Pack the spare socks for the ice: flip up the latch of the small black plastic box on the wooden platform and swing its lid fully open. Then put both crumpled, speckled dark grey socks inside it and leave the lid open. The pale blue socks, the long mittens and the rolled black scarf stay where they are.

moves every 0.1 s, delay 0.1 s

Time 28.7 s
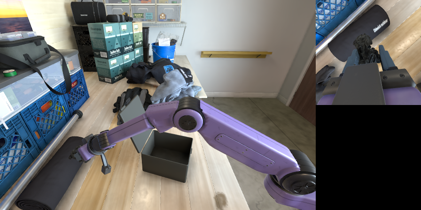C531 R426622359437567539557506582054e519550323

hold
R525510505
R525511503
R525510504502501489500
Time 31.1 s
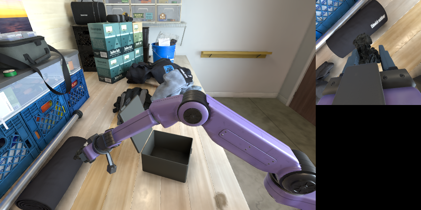C531 R431623358439570537557507582054e521546324

hold
R526511503
R525509504
R526509504502500489500
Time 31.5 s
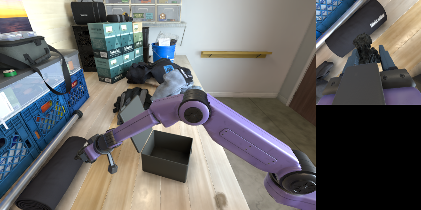C531 R432623358439570537557507582054e522545324

hold
R526511504
R526511503
R526511503503500489500
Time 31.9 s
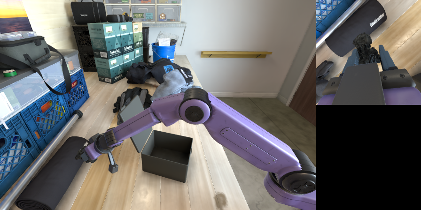C531 R433623358440571536557507582054e522545324

R526511503
R526511504
R526511504
R526510504502500489500
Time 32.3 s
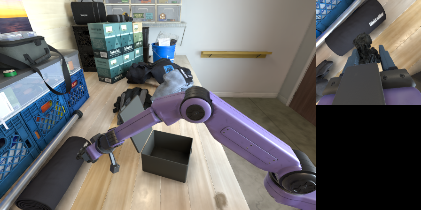C531 R434623358440571536557507582054e523544324

R526511503
R527511503
R526511503503500489500
R526511504
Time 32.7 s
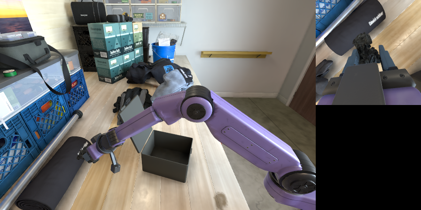C531 R435623358440572536558507581054e523543324

hold
hold
R523510503
hold
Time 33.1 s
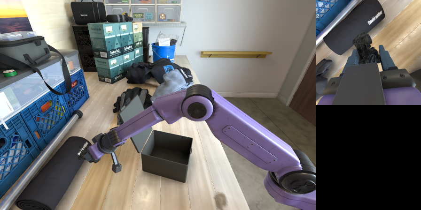C531 R436623358441572536558507581054e524543324

hold
R520509503
hold
hold
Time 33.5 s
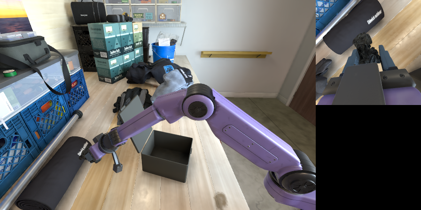C531 R437623358441573535558507581054e524542325

hold
hold
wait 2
R518509502
R522509502503499490500
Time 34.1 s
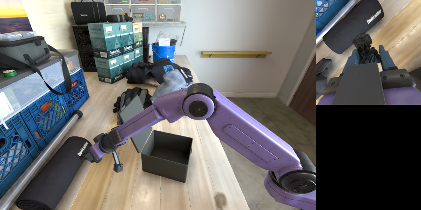C531 R437623358441573535558507581054e524542325

R526509502
R528511502503500489500
R529512502
R529511504
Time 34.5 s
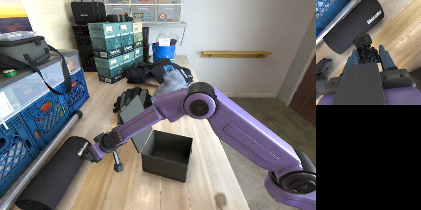C531 R438622358441573535558508581054e525541324

R529512504502499488500
R529511503
R529511503
R529513503502500487500
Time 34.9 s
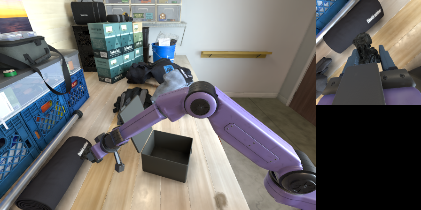C531 R439622358441573535558508581054e525540324

hold
R529511505
hold
R529513503
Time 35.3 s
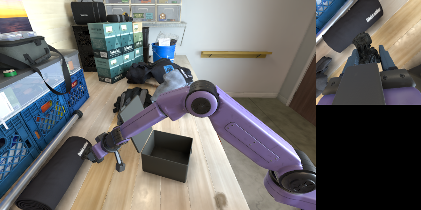C531 R439622358442574534558508581054e525540324

R528512504503499488500
R528512503502499487500
R528511504
R529511504
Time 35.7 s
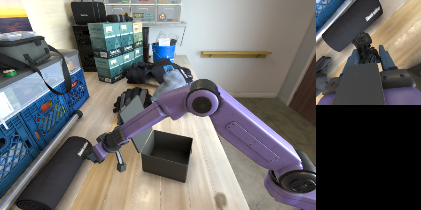C531 R440623358443575534558508581054e526540325

R529512503
R528513502503499487500
R528512503
R529513502502499487500
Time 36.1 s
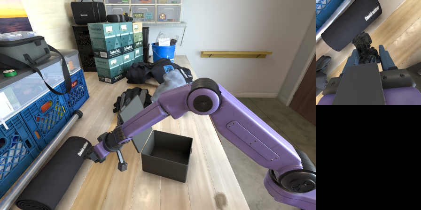C531 R441623358443575533558508581054e526539325

R529512503
R529513503
R529511504503498487500
R529513503
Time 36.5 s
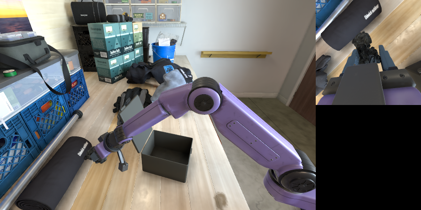C531 R442623358444576533559509581054e527539325

R529513502
R529512503503498486500
R530512503
R531513502501500487500
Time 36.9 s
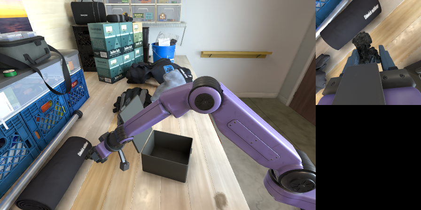C531 R443623358444576533557507582054e527538325

R531514501500501486500
R531514502500501486504
R531514503
R531514500
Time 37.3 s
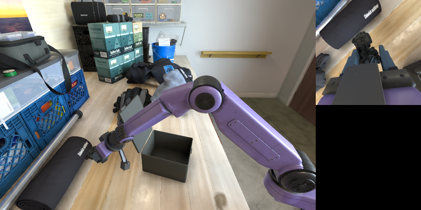C531 R444623359444576532557507582054e528538326

R530513500500501486500
R531514502
R531514502500500486500
R531515500
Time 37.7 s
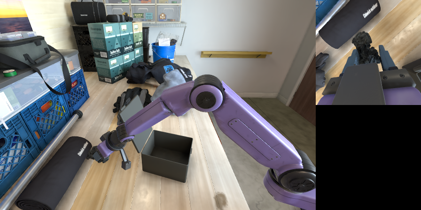C531 R445623358445577532557507582054e528537326

R531515502500501486500
R530514500
R530514502500500486500
R531515502
